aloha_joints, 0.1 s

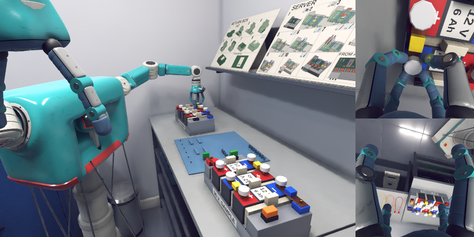R joints 122 88 -86 88 -61 115 121, 388 -418 1275, -1 0 -100, 0 100 0, 126, tips 0 -73 123, 72 0 123, 0 72 123, -72 0 123. L joints 32 100 -43 66 -74 82 -116, 339 724 987, 0 0 -100, -7 -100 0, 26, tips 0 21 122, 23 0 122, 0 -18 123, -16 0 122. Torso joints 458. Base. Camera 587 -578 1341, -27 91 -32, 96 26 -7
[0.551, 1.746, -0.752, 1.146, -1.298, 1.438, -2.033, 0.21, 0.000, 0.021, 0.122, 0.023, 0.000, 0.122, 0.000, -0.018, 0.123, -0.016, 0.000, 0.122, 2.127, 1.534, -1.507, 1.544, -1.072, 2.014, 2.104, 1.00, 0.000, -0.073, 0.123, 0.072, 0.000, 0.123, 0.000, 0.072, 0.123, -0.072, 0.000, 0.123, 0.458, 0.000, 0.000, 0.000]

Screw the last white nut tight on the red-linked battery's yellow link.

[0.566, 1.742, -0.763, 1.141, -1.299, 1.443, -1.538, 0.15, 0.000, 0.021, 0.122, 0.022, 0.000, 0.122, 0.000, -0.012, 0.121, -0.016, 0.000, 0.122, 2.126, 1.530, -1.508, 1.541, -1.073, 2.013, 2.103, 1.00, 0.000, -0.073, 0.123, 0.072, 0.000, 0.123, 0.000, 0.072, 0.123, -0.072, 0.000, 0.123, 0.458, 0.000, 0.000, 0.000]
